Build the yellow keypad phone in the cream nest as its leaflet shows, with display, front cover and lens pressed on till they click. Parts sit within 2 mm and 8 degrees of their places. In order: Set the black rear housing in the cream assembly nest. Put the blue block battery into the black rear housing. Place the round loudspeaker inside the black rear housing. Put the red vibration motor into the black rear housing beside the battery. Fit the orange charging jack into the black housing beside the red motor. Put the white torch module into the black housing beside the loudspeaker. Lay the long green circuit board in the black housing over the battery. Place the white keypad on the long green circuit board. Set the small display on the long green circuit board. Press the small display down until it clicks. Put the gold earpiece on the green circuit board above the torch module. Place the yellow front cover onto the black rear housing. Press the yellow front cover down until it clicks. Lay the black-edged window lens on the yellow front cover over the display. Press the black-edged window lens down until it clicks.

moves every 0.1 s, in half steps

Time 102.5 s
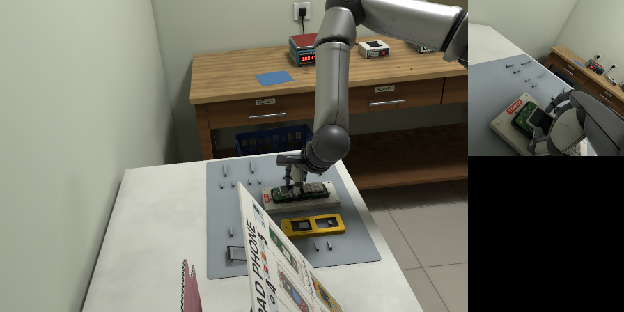C531 R517643451470595498494500600020t515517591i514560592m506538552r492536547e553551477

hold
Rt499505498r500501500
hold
hold
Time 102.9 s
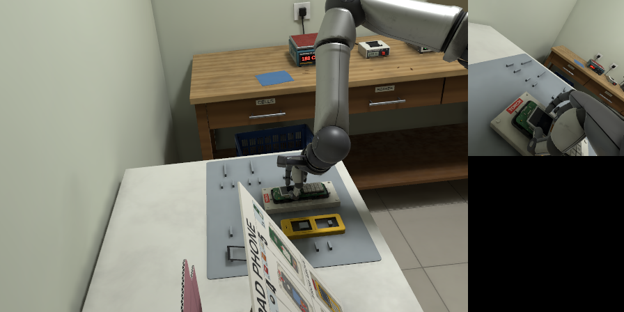C531 R517644452469595498494500600020t514517591i514560592m506538552r492536547e552551477

hold
Rt499504499i500495499
Rt500501500i500498500
Rt500499500i500501500
Rt500497500i500502500
Ri500503500
Rt500499500i500503500m500500501
R499496498m500499504r500499504
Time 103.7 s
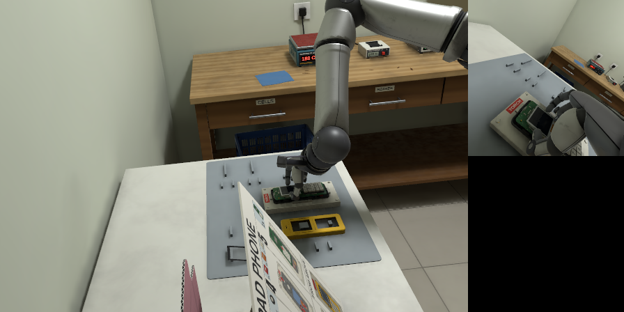C531 R517644452470595498494500600024t514514591i514563592m506538552r492537547e552551477

R501490497m500498506
R501482497t499501499m500499507r500499504
R510468498m500500505r500499504e514488518
R517456500m500501504r500499504
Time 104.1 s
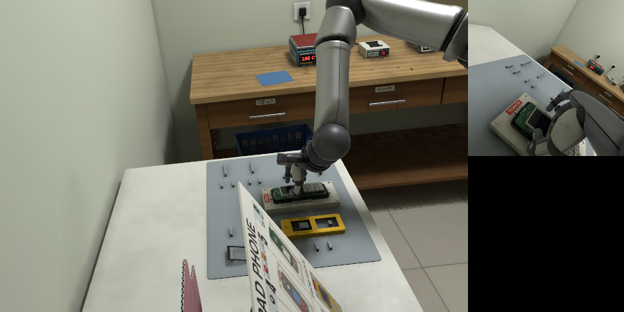C531 R517642451470595498493500600023t514515591i514564592m506536560r492535551e553550478

R517462500i499500499r500499504
hold
hold
hold
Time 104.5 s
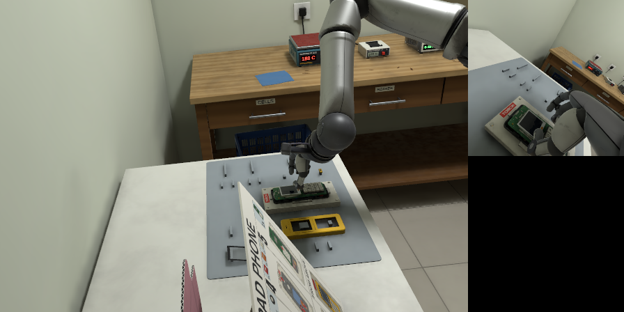C531 R519637452469595498493500600023t513515590i513564591m506537562r492534555e555548480

hold
R499504498501500497500t501508500i501492500
R497510497t500504500i500499500
R493516498500500496500i500496499m500500499r500500498
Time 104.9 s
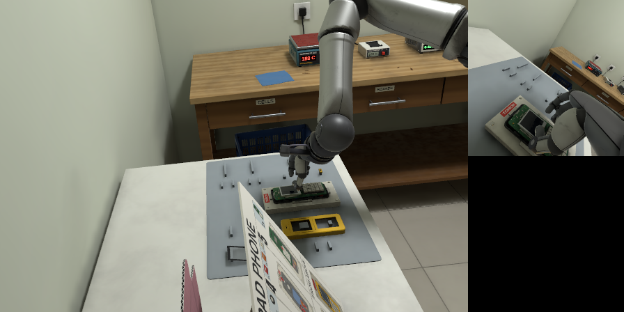C531 R519638451471596499494500600016t514520590i514560591m506537562r492534555e555548480

R492518497500502494500t500501500i500495500m500500501r500499500
R490520497500502494500i500496500
R492518497500502494500t501502500i501496501m500500501r500500501
R495518498t501503500i501497500
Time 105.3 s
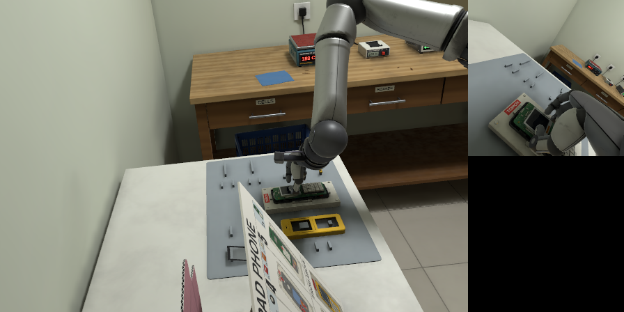C531 R517642451474597499495500600013t514521590i515556591m506537563r492533555e553550478

R499518498t500503500i500497500
R499516498t500503500
R502516499t500500499
R502516499t500503499i500496499m500500498r500500498
